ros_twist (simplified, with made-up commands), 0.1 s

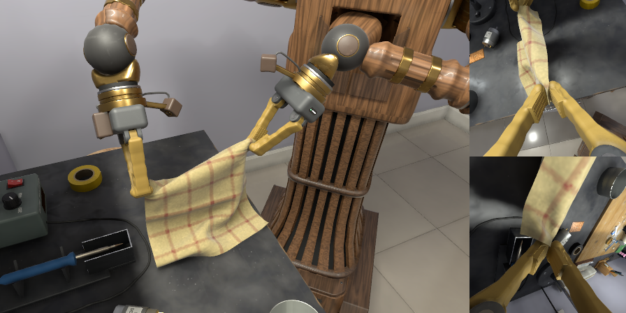R 663 -250 876, 41 38 -83, 54 63 56, 1. L 508 -116 891, 46 -50 -73, -74 -68 0, 2. Camera 997 23 1261, -74 -27 -62, -36 93 2

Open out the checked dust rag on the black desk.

right_twist: {linear: {x: -0.071, y: -0.081, z: -0.098}, angular: {x: 0.17, y: 0.14, z: 0.06}}
right_gripper: {position: 0.000}
left_twist: {linear: {x: -0.090, y: -0.089, z: -0.123}, angular: {x: 0.00, y: 0.00, z: 0.00}}
left_gripper: {position: 0.000}
